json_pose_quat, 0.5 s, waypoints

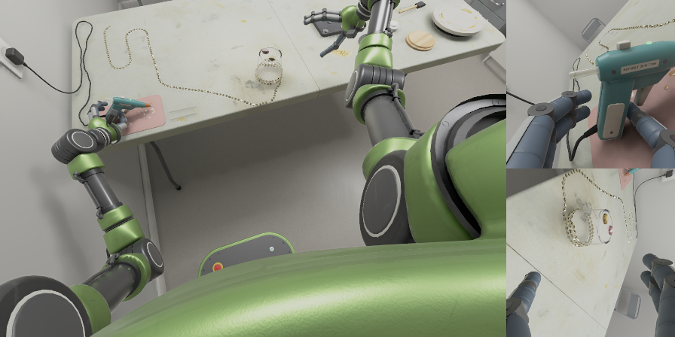R 719 -455 148, 37 73 -58, 26 51 82, 126, tips 0 -73 146, 12 72 146, -12 71 146. L 720 298 58, 97 6 -22, -13 -62 -77, 38, tips 0 48 146, 12 -7 147, -12 -7 148. Camera 91 -20 674, 39 -13 -91, -31 -95 0
{"right": {"position": [0.719, -0.455, 0.148], "rotation": [0.104, 0.208, 0.863, 0.449], "gripper": 0.126, "thumb": [0.000, -0.073, 0.146], "index": [0.012, 0.072, 0.146], "middle": [-0.012, 0.071, 0.146]}, "left": {"position": [0.720, 0.298, 0.058], "rotation": [0.291, -0.711, 0.321, -0.554], "gripper": 0.038, "thumb": [0.000, 0.048, 0.146], "index": [0.012, -0.007, 0.147], "middle": [-0.012, -0.007, 0.148]}}

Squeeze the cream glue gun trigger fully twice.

{"right": {"thumb": [0.000, -0.071, 0.145], "index": [0.012, 0.071, 0.146]}, "left": {"position": [0.694, 0.297, 0.058], "gripper": 0.044, "thumb": [0.000, 0.049, 0.146], "index": [0.012, -0.011, 0.147], "middle": [-0.012, -0.011, 0.148]}}
